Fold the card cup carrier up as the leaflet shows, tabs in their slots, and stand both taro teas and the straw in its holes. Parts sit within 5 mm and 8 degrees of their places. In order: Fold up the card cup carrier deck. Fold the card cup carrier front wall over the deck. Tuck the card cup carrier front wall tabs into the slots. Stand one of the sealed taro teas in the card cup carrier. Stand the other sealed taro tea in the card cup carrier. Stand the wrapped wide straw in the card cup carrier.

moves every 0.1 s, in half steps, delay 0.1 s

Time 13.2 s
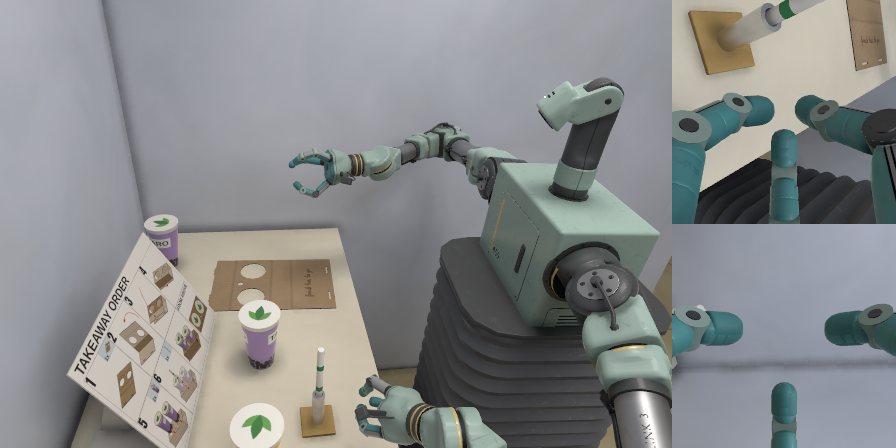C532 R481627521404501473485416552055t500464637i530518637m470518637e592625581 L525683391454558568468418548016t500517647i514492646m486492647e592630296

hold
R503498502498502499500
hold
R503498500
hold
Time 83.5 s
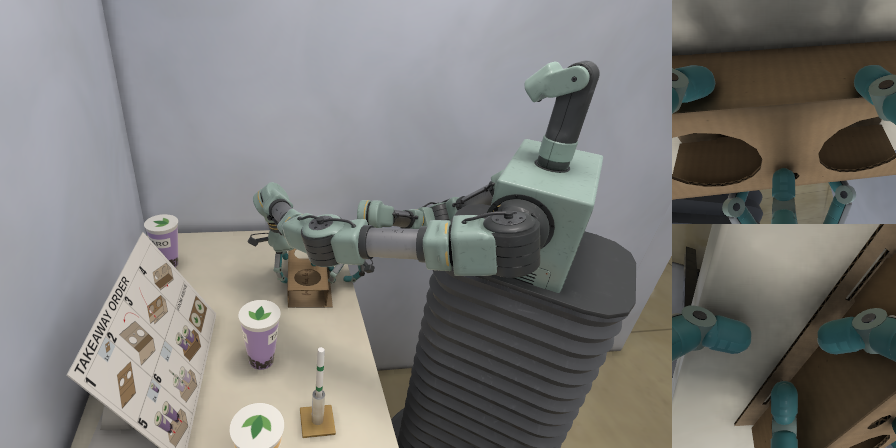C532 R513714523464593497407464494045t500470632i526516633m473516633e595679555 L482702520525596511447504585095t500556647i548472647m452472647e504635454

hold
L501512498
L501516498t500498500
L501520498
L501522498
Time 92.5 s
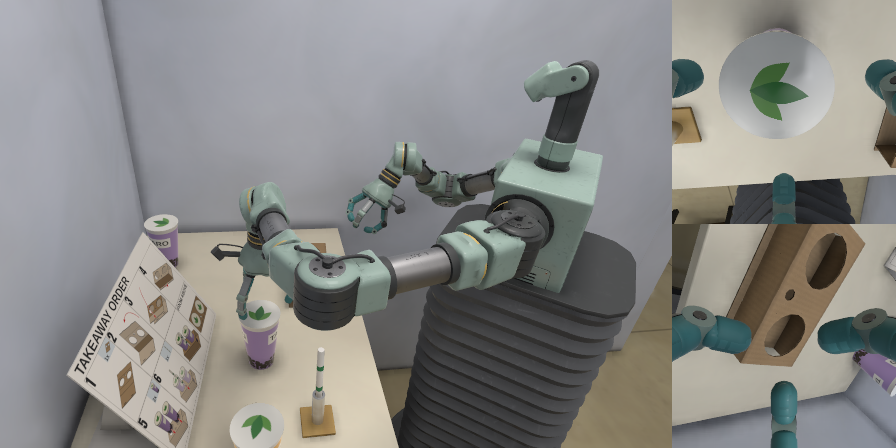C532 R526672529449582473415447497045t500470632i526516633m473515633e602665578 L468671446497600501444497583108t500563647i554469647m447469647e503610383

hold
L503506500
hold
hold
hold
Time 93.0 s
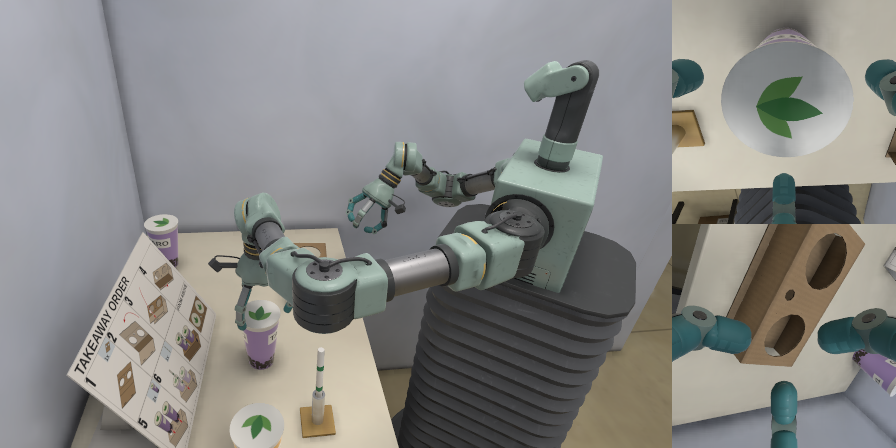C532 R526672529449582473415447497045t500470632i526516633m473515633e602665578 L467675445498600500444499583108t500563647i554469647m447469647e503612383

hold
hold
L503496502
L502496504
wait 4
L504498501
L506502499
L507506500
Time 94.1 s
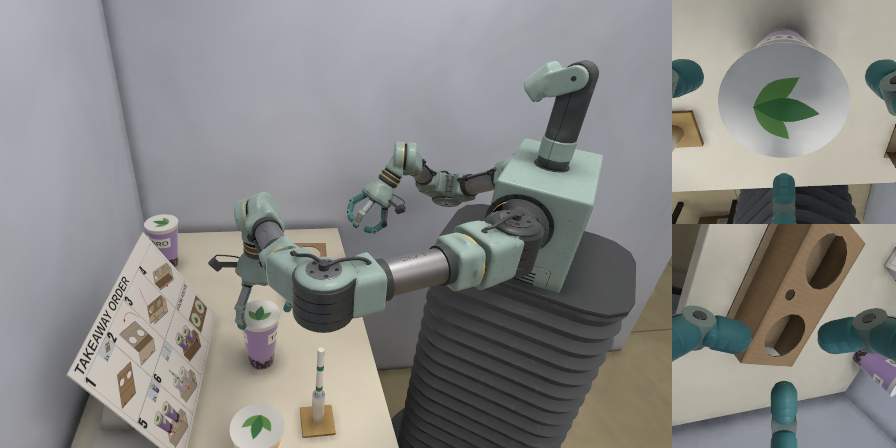C532 R526672529449582473415447497045t500470632i526516633m473515633e602665578 L467675445498600500444499583108t500563647i554469647m447469647e503612383

L506510499
L504512501
L503514500
L503514500
L503512500
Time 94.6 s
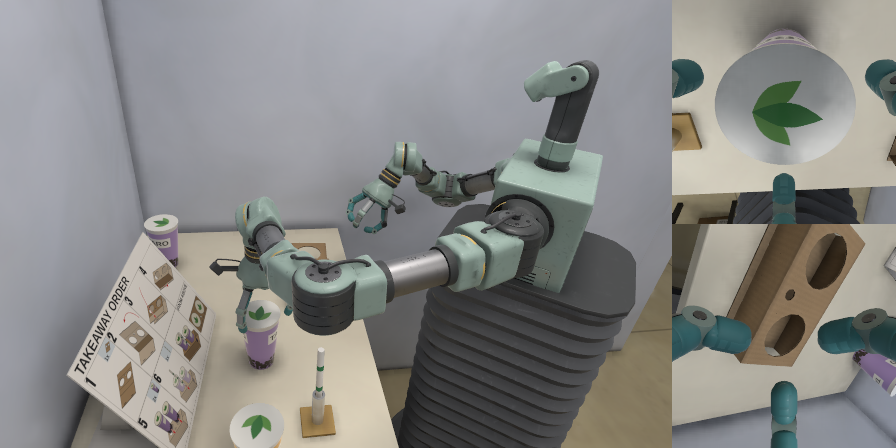C532 R526672529449582473415447497045t500470632i526516633m473515633e602665578 L468678445498600500444499583108t500563647i554469647m447469647e503613383

L504512501
L503512502
L503512502
L502512501
L503512500
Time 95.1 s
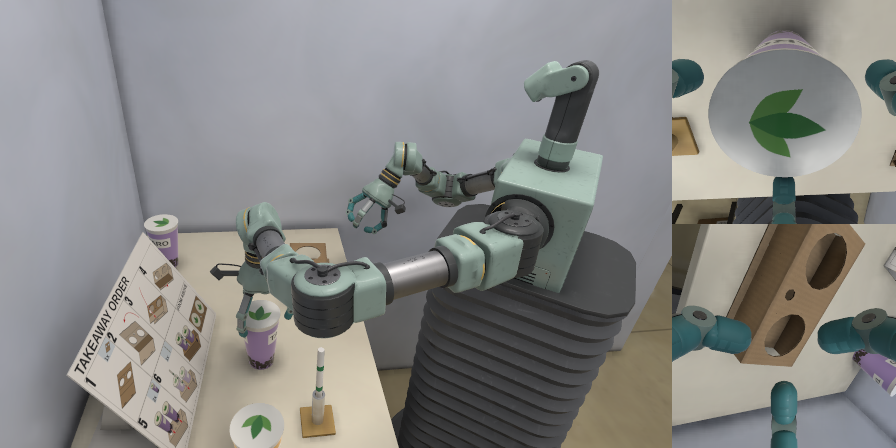C532 R526672529449582473415447497045t500470632i526516633m473515633e602665578 L468681445498600500444499583108t500563647i554469647m447469647e503615383

L503512500
L503512500
L502512501e495502511
L502512501
hold
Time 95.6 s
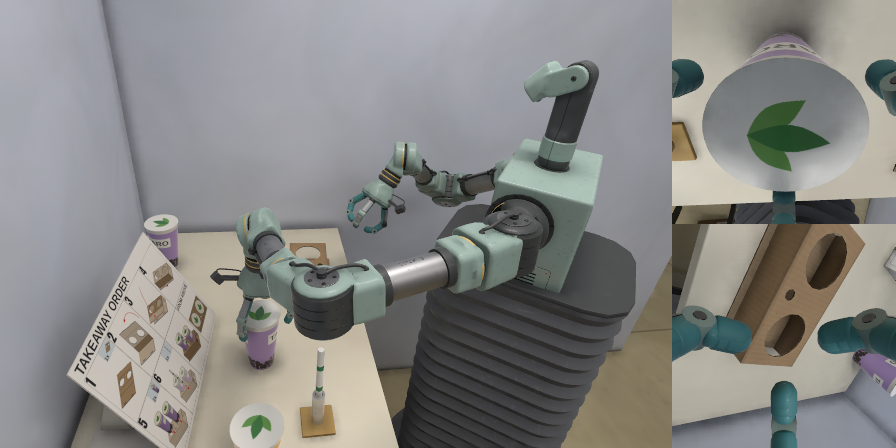C532 R526672529449582473415447497045t500470632i526516633m473515633e602665578 L468684445498600500444499583108t500563647i554469647m447469647e503616384

hold
hold
L504498501
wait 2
Lt500493500i496502500m503502500
Lt500486500i489506500m509505500
L503496500m510505500
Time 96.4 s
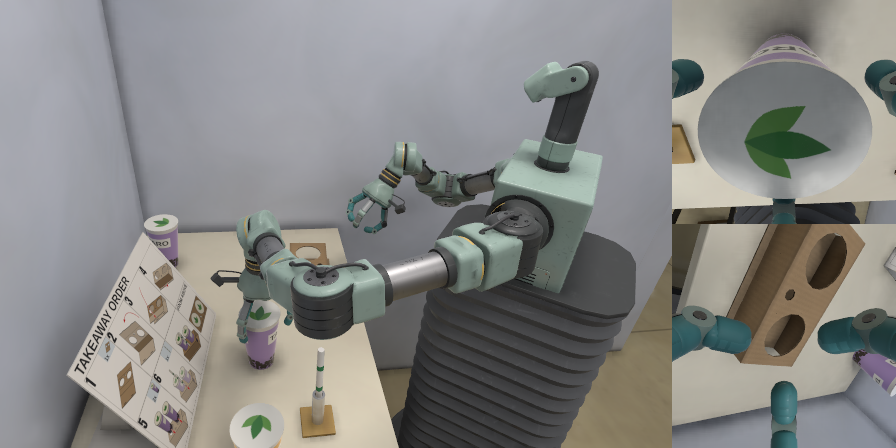C532 R526672529449582473415447497045t500470632i526516633m473515633e602665578 L468685445498600500444499583103t500558647i552470647m448470647e503616384

Li490506500m510506500
Lt500502500i496502500m509505500
Lt500509500i499500500m504503500
Lt500502500i494503499m504503499
Lt500492499i485508497m514508497
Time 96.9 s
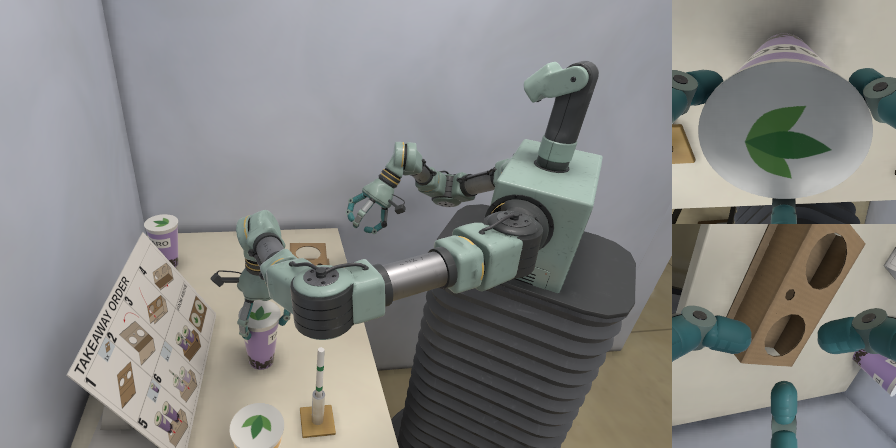C532 R526672529449582473415447497045t500470632i526516633m473515633e602665578 L468685445498600500444499583087t500556647i543475647m458476647e503616384

Lt500482498i477513494m522512494
Lt500484498i476513494m524513494
L503490502
L503470502
L505446503
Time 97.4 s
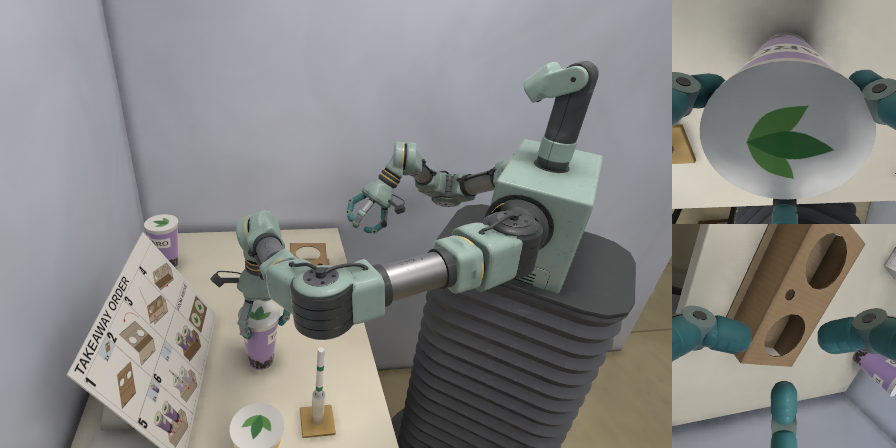C532 R526672529449582473415447497045t500470632i526516633m473515633e602665578 L468685445498600500443499583080t500551646i540476646m459477646e503616384

L510420517500502500500m524512494
R504496501499500502500 L519404533500504500500
L531406561500506500500
L540416582500506500500
L548432602500506500500
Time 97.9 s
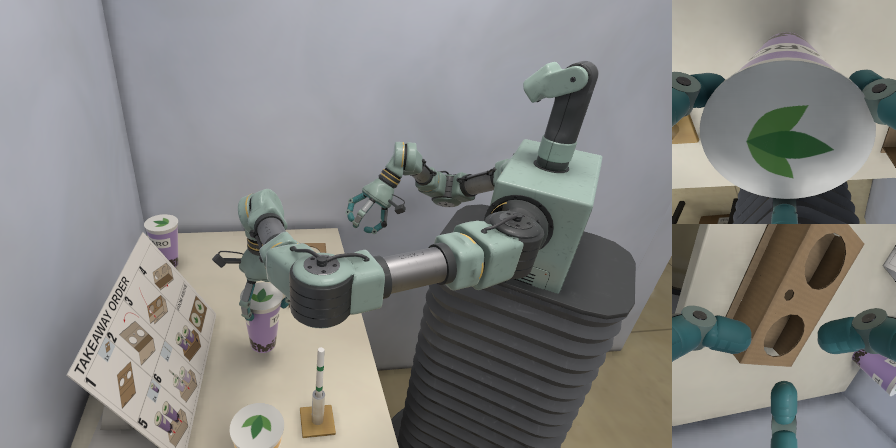C532 R526672529449582473416446497045t500470632i526516633m473515633e602665578 L470671451498600500445499584080t500551646i540477646m460477646e501608388

L550444613500506500500
L554456618500506500500
L556464622500506500500
L558472623e481474614
L557478625500504500500e486478617
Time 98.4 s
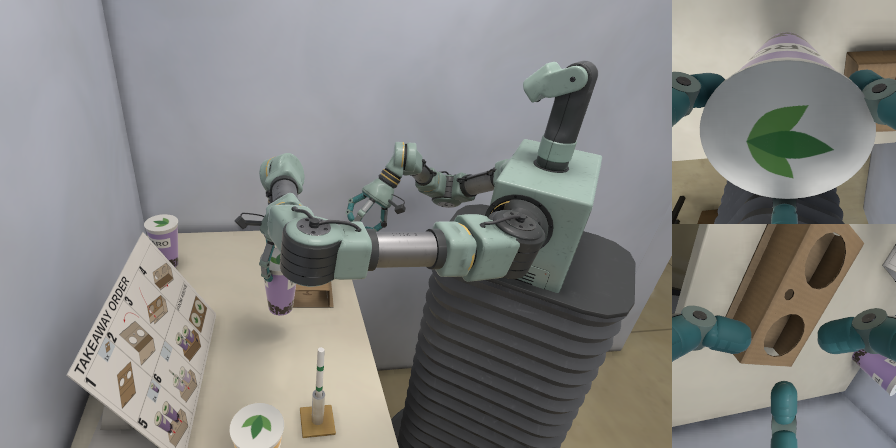C532 R526672529449582473416446497045t500470632i526516633m473515633e602665578 L480663473498600500449499586080t500551646i540477646m460477646e496602406

L556484622500506500500m524511494e492478619
L554490618
L551496612502506501500
L547504604502506501500
L540514586502508501500
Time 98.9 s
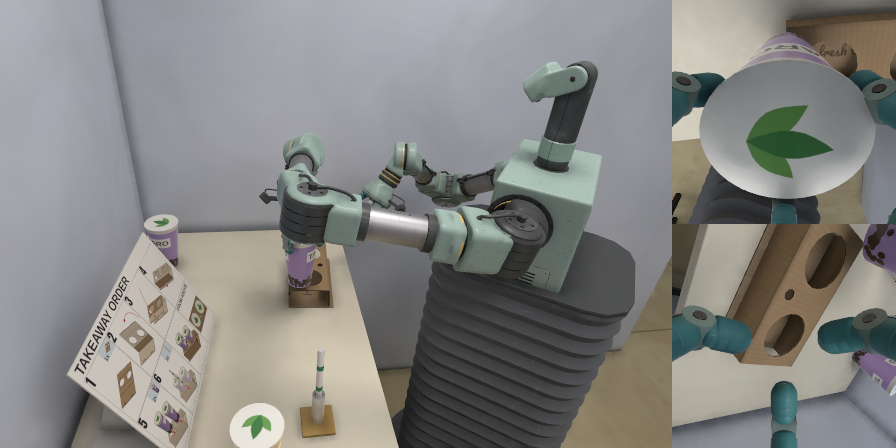C532 R526672529449582473416446497045t500470632i526516633m473515633e602665578 L489661494498600499451500587080t500551646i541477646m460477646e496599424

L532520566t500487499i476512494
L520516541500506500500
hold
hold
L503494500502500501500
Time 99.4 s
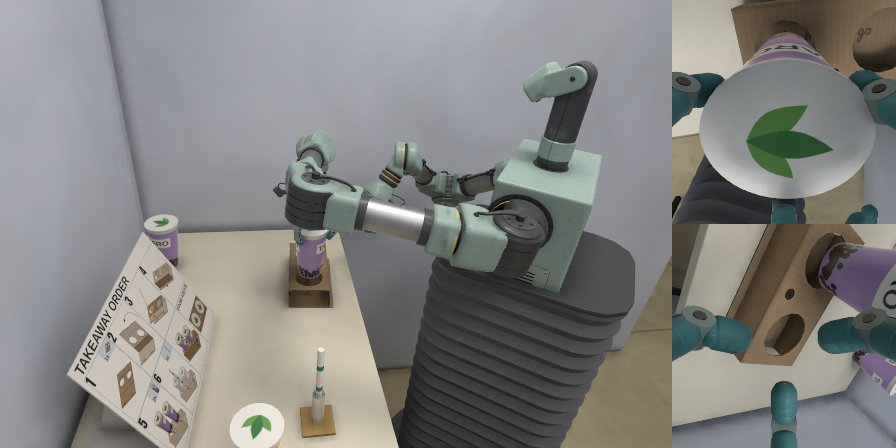C532 R526672529449582473416446497045t500470632i526516633m473515633e602665578 L494665507498600499455500589080t500551646i540476646m460477646e497602437

hold
hold
L501508496
L499524494
L499546494
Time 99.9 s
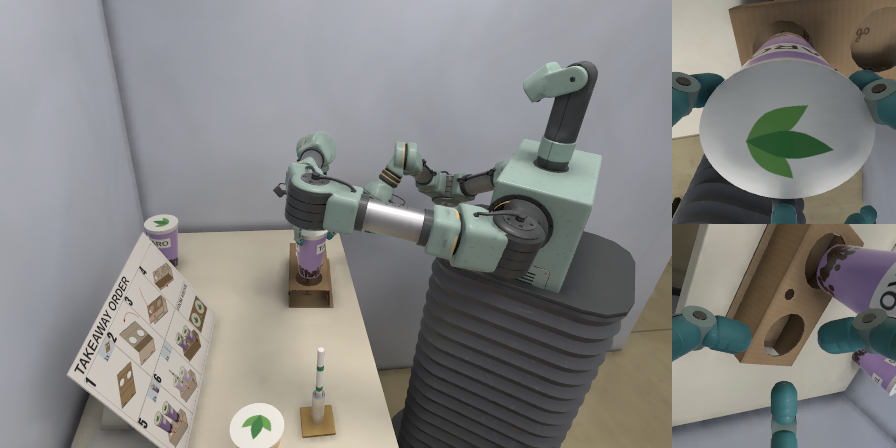C532 R526672529449582473416446497045t500470632i526516633m473515633e602665578 L494666507498600500455499589080t500551646i540476646m460477646e496603436

L500560497i475511494m524510494
L501568498
L501566498499500502500
L504554498
L502542497
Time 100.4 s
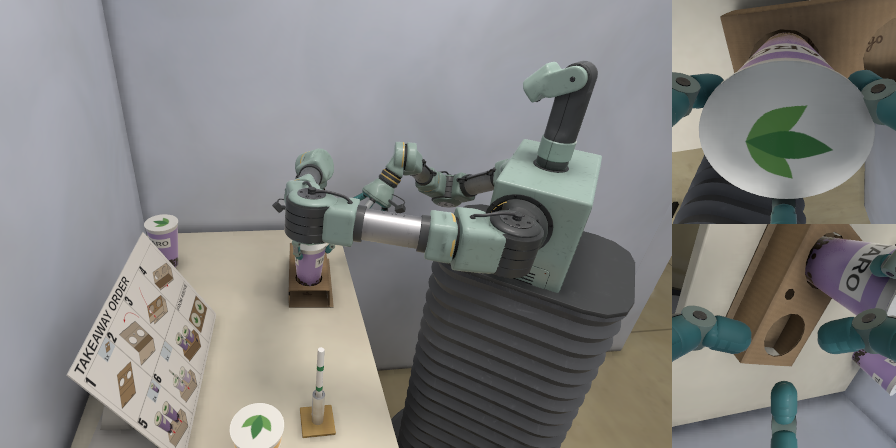C532 R526672529449582473416446497045t500470632i526516633m473515633e602665578 L493679507498600500455499589080t500550646i540476646m460476646e496612437

L504528498500500500500
L503516500
L503506500
hold
hold
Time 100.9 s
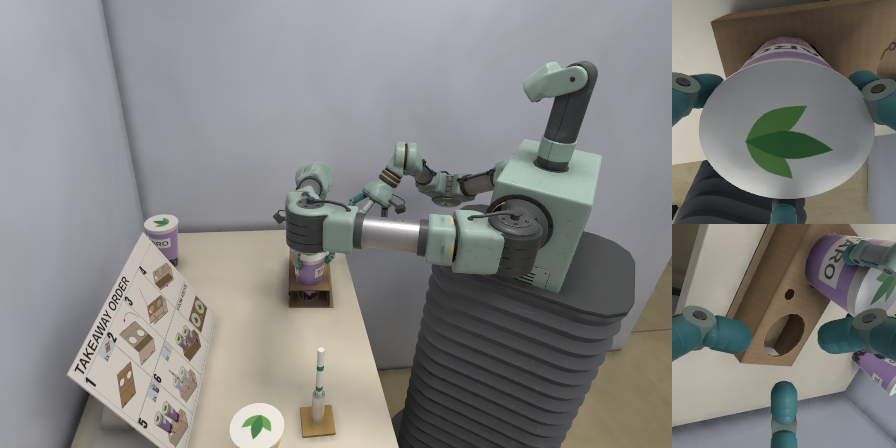C532 R526672529449582473416446497045t500470632i526516633m473515633e602665578 L493685507498600499455500589080t500550646i540476646m460476646e496616437

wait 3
L502496497
hold
hold
L502502497t500494500i487506498m513505498
L502500497t500499500i500500501m500500501
L502482497t500501500i501499500m499499500
L502460497t500503500i502499500m498499500
L501438498t500504500i503499500m497499500
L501426498t500507500i508496500m492496500
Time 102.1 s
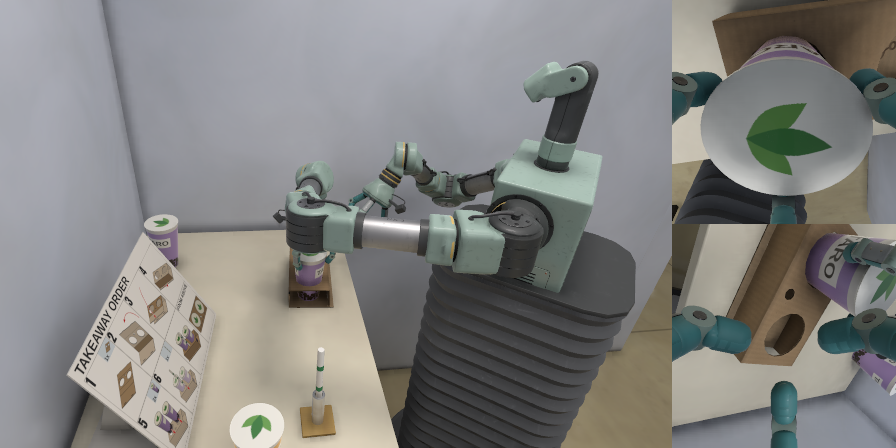C532 R526672529449582473416446497045t500470632i526516633m473515633e602665578 L494682506498600499455500589087t500554646i543474647m457475647e496613437

L504424498t500507500i509495500m491495500
L504428498t500504500m493496499
L503448500t500500501i502499500m498499500
Lt500498500i500501500
Lt500498500
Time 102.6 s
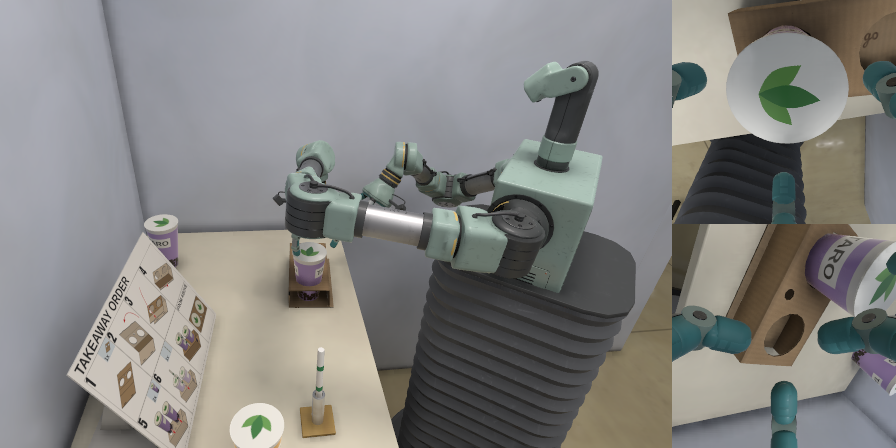C532 R526672529449582473416446497045t500470632i526516633m473515633e602665578 L494669506497600500455499589104t500560647i552470647m448470647e496605436

hold
hold
R504500481503504502500 L498486472504500508500
R506502460508508506500 L495476445507500517500
R507510444511510508500 L489470414513500526500
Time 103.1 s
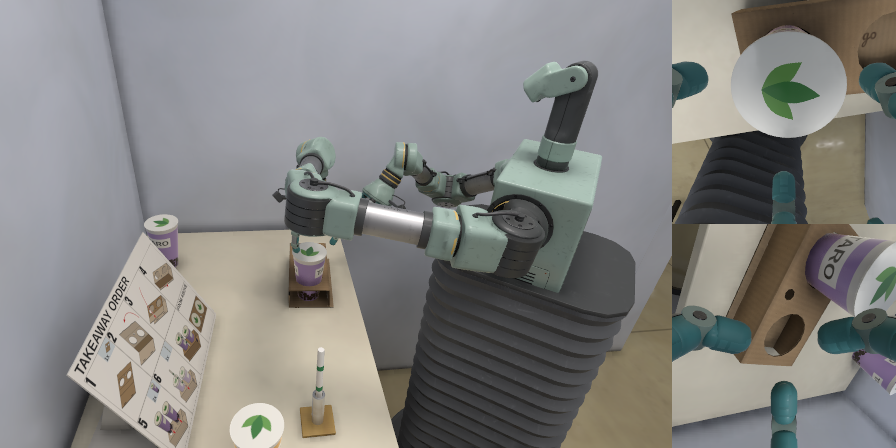C532 R526672527448581474416446497045t500470632i526516633m473515633e601666577 L493667504494600501455497589102t500559646i552471647m449470647e496604432

R509516435515512510500 L486474398515500530500
R509524435514512512500e481536447 L483482388516502533500
R509530435514512512500e482542441 L483490385518502534500
R508530440512512511500e486546436 L484496386516500536500
R508530442512512511500 L486500390516500533500
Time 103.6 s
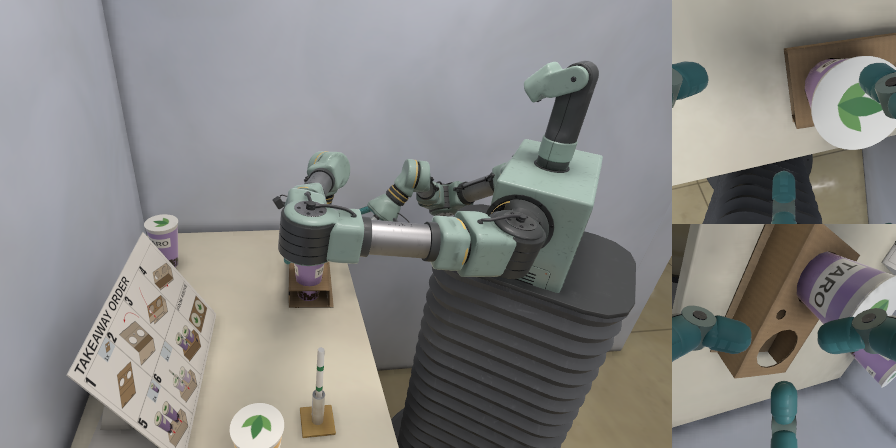C532 R527677515441579486420440499045t500470632i526515633m473515633e597672568 L489664483472595512458477588102t500559646i552471647m449470647e496604406

R509528445512512511500 L488498399514500532500
R508524450510510510500 L490498413512500528500
R506514463 L494496439508500520500
R505506479505504503500 L498496467505500511500
hold
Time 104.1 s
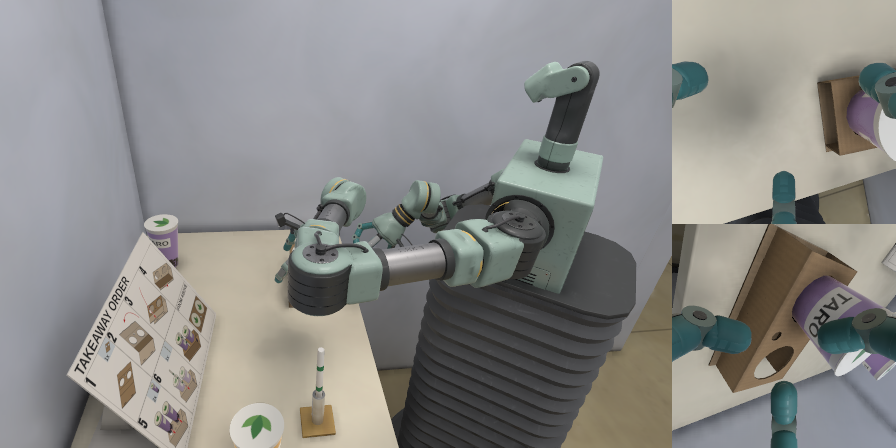C532 R528682507436577495423436499045t500470632i526515633m473515633e595678558 L486664467457588519464463586102t500559646i552471647m449470647e501609387

hold
R503498502
hold
B500500499
B503500493
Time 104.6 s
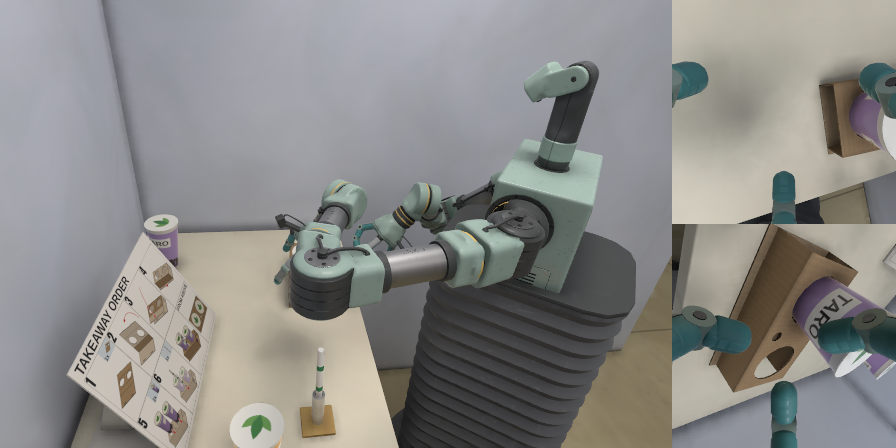C532 R528682507436576496423436499045t500470632i526515633m473515633e595678557 L486664467456588520464463586102t500559646i552471647m449470647e502609386

B509499481
B516498466
B521497453
B526497442
B531496433
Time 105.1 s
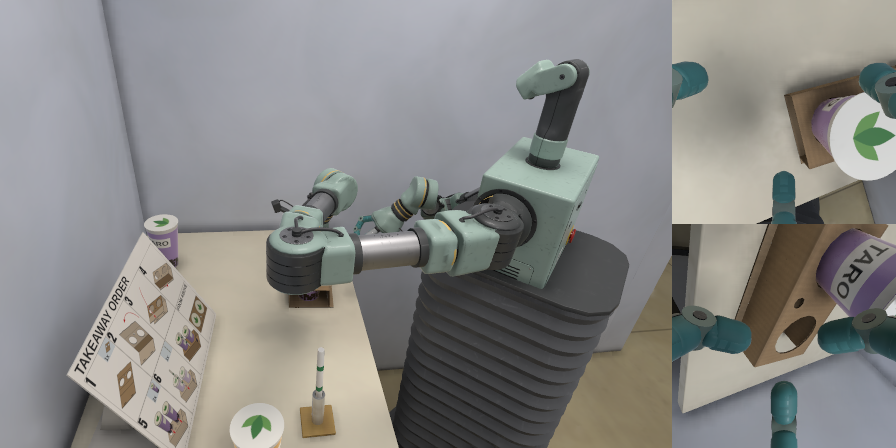C532 R528682524436577505424436510045t500470632i526515633m473515633e601678566 L481664491460588525475463590102t500559646i552471647m449470647e486609409

B533495426
B534494423
B534495424
B533495427
B531495432
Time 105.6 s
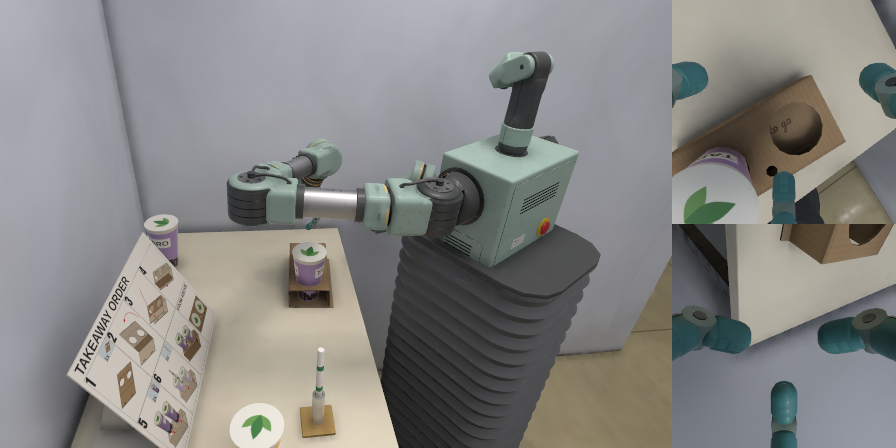C532 R533682557439577520429436528045t500470632i526515633m473515633e613678577 L480664535467588534498463593102t500559646i552471647m449470647e467609449

B527496440
B522498451
B516498464
B510499478
hold
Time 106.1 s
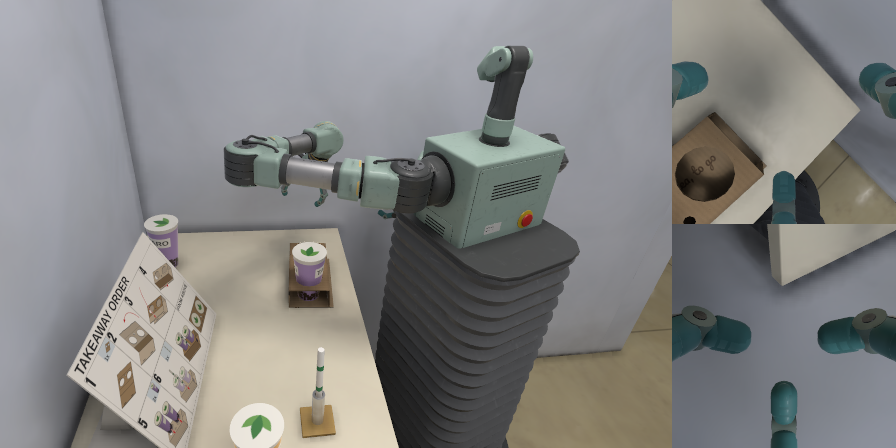C532 R543682579443577531435436540045t500470632i526515633m473515633e626678585 L486664568474588540515463592102t500559646i552471647m449470647e457609489

hold
hold
hold
hold
hold
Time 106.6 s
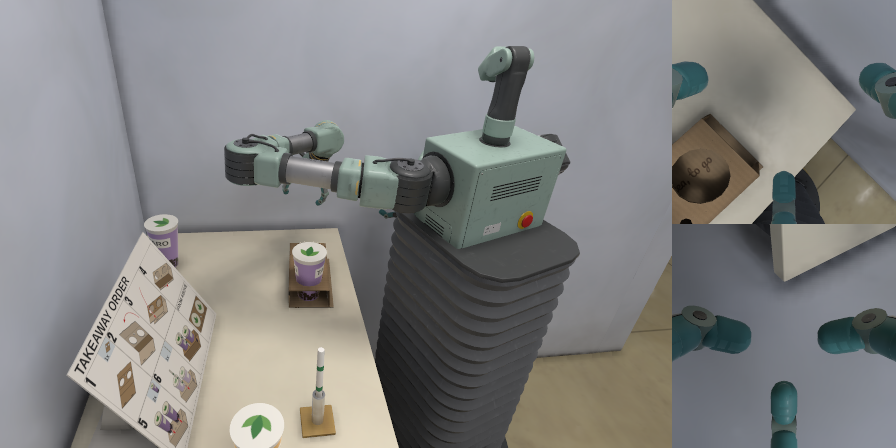C532 R543682579444577531435436541045t500470632i526515633m473515633e627678586 L487664568474588540515463592102t500559646i552471647m449470647e457609492

hold
hold
hold
hold
hold
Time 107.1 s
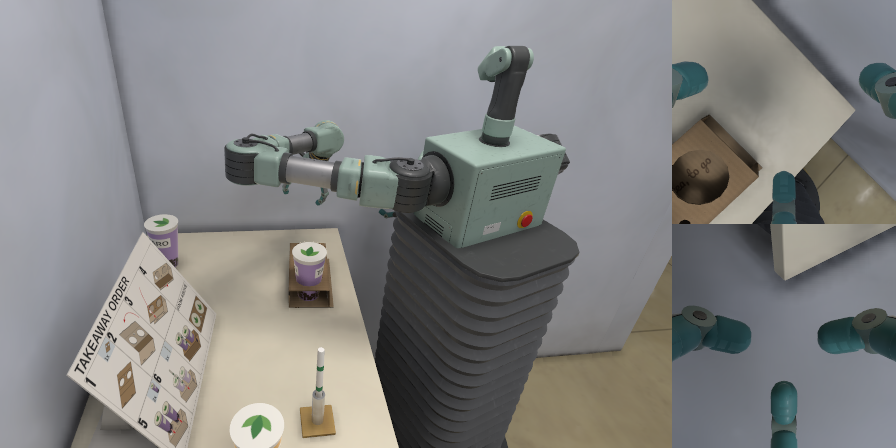C532 R543682579444576531435436541045t500470632i526515633m473515633e627678586 L487664568474588540515463592102t500559646i552471647m449470647e457609492

hold
L501494498504490498500t500505500i504497500m496498500
L498490496507478497500
L490486493512466496500i503498500
L481484492515460496500
L469484488517456497500
